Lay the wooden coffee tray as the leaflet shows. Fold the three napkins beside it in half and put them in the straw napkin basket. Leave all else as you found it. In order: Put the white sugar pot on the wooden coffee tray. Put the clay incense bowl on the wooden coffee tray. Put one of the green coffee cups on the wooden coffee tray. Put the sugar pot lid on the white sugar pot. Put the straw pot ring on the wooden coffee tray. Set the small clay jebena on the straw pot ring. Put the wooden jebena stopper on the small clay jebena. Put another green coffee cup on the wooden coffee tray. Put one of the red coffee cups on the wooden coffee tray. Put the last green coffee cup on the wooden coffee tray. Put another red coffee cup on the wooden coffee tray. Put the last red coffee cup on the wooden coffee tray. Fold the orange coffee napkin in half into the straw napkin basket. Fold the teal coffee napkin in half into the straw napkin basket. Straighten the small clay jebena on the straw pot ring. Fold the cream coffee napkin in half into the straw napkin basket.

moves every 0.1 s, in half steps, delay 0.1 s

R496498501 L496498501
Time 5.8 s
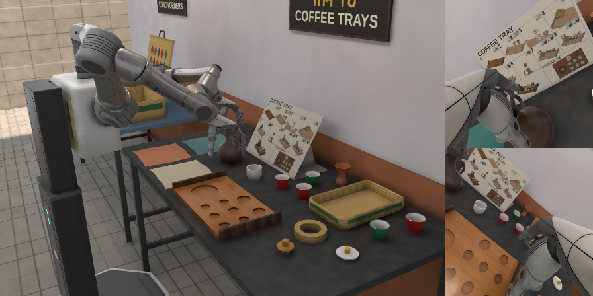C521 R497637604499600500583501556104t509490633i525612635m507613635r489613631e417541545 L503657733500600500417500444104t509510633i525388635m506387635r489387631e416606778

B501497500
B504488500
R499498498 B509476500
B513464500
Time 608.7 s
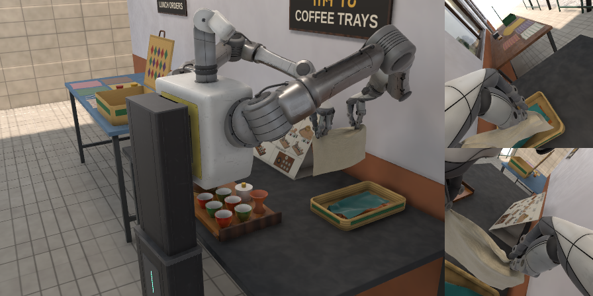C521 R621632647500600500451500587000t517541635i526555636m510556636r489546560e611548550 L583632625500600500451500587000t518455634i526443636m506445634r489454560e505561697

Rt503524491 Lt502482493
Rt503524491 Lt502482493
Rt503524491 Lt502482493
Rt503524491 Lt502482493
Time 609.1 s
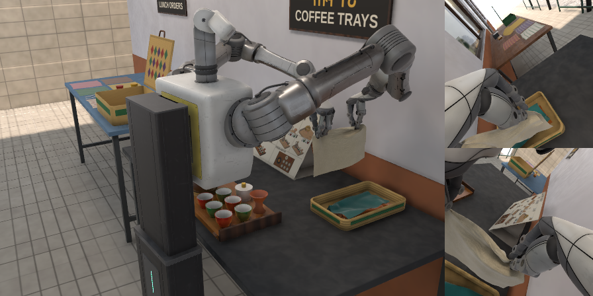C521 R621632647500600500451500587000t517541635i526555636m510556636r489546560e611548550 L583632625500600500451500587000t518455634i526443636m506445634r489454560e505561697

R501506496t503524491 L501504497t502482493
R504514494t503524491 L506510494t502482493
R513526494t503524491m496488494 L512520492t502482493
R516532492t503524491 L517526488t502482493
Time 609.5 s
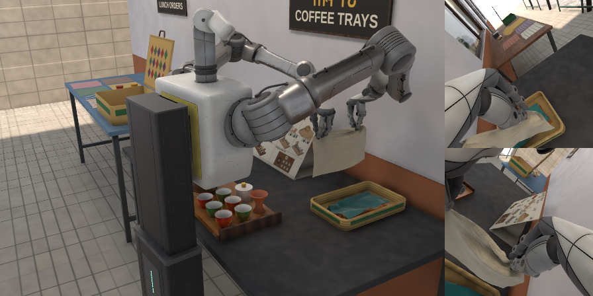C521 R621634646500600500451500587000t517541635i526555636m510556636r489546560e611549549 L583633625500600500451500587000t518455634i526443636m506445634r489454560e506562696

R518540490t503524491 L519530487t502482493
R519544487t503524491 L521532487t502482493
R521546489t503524491 L523534486t502482493
R521546489t503524491 L523536486t502482493
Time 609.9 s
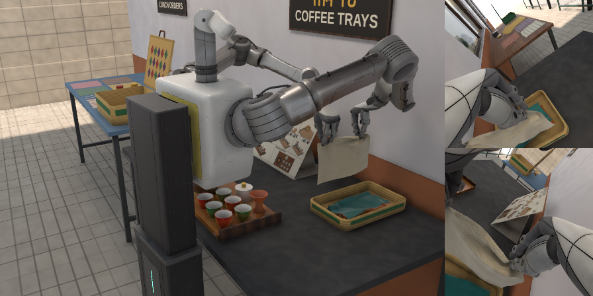C521 R625642645500600500451500587000t517542635i526555636m506555636r489546560e614555549 L588640623500600500451500587000t518455634i526443636m506445634r489454560e511566694

R520548489500498500500t503524491 L523536486t502482493
R520546489t503524491 L523534488t502482493
R518540492t503524491 L520530489t502482493
R514532491t503524491 L515524489t502482493
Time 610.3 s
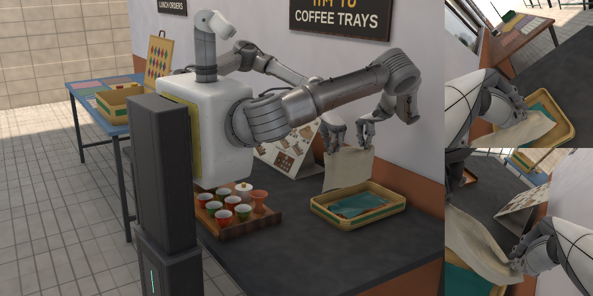C521 R630652643500600500451500587000t517542635i526555636m506555636r489546560e616564550 L593648621500600500451500587000t518455634i526443636m506445634r489454560e518571691

R510524492t503524491 L509518490499498498500t502482493
R506516494t503524491 L506512494t502482493
R503508497t503524491 L503506497t502482493
Rt503524491 Lt502482493
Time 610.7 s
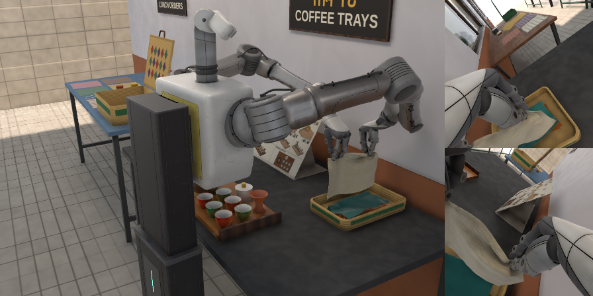C521 R633658641500600500451499587000t517542635i526555636m506555636r489546560e617569550 L596652619500600500450500587000t518455634i526443636m506445634r489454560e520575690

Rt503524491 Lt502482493
Rt503524491 Lt502482493
Rt503524491 Lt502482493
R497498499t503524491 Lt502482493
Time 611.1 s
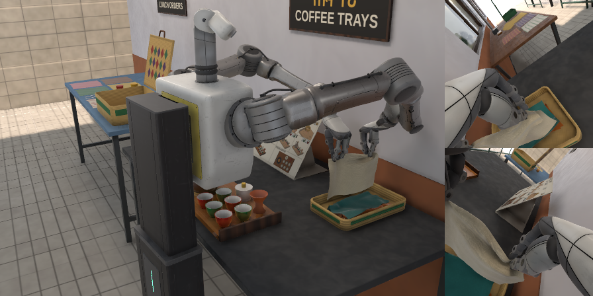C521 R633659641500600500451500587000t517542635i526555636m506555636r489546560e617569550 L597653619500600500450500587000t518455634i526443636m506445634r489454560e521575690

Rt503524491 Lt502482493
Rt503524491 Lt502482493
Rt503524491 Lt502482493
Rt503524491 Lt502482493
R497500499t503524491 L497500497t502482493
R497506499t503524491 L495506497t502482493
R499512496t503524491 L496512495t502482493
R499520492t503524491 L498518494t502482493
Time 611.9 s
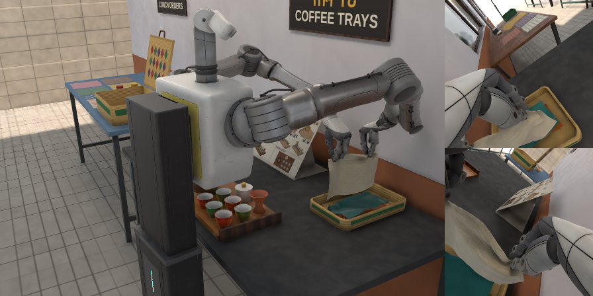C521 R633660641500600500451500587000t517542635i526555636m506555636r489546560e617570550 L597653619500600500450500587000t518455634i526443636m506445634r489454560e521575690

R502522487499500498500t503524491 L501522489t502482493
R504522482t503524491 L502522482t502482493
R509520476t503524491 L506520475t502482493
R512518473t503524491 L509520472t502482493
